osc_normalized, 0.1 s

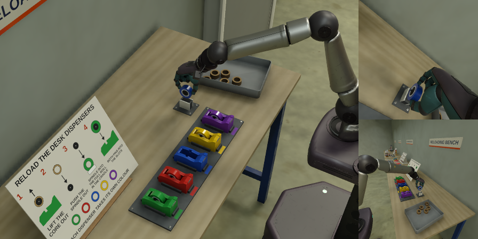R 631 192 105, 0 0 -100, 100 0 0, 27, tips 15 18 124, 15 75 125, 6 44 64, -10 42 57, -22 41 52. Base. Camera -68 1479 1440, 34 -61 -72, -87 -49 0

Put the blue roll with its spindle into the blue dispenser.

[-0.069, 0.118, 0.044, 0.000, 0.000, 0.000, 0.74, 0.000, 0.000, 0.000, 0.000, 0.000, 0.000, 0.000, 0.000, 0.000, 0.000, 0.000, 0.000, 0.000, 0.000, 0.000, 0.000, 0.000, 0.000]
